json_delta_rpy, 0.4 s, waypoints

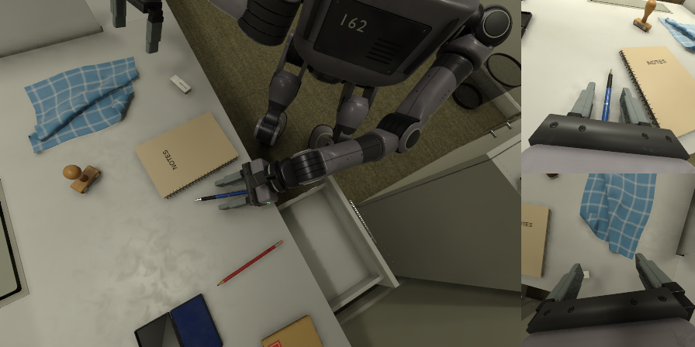R 308 -520 379, 39 -18 -90, -36 -93 3, 94. L 583 -205 278, 41 -73 -54, -87 -49 0, 46. Camera 706 -146 848, -34 1 -94, -30 95 12

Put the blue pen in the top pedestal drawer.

{"right": {"position": {"x": -0.1, "y": 0.2, "z": 0.3}}, "left": {"position": {"x": -0.2, "y": -0.1, "z": 0.0}, "rotation": {"roll": 0.0, "pitch": 0.3, "yaw": 0.0}, "grip": 0.07}}
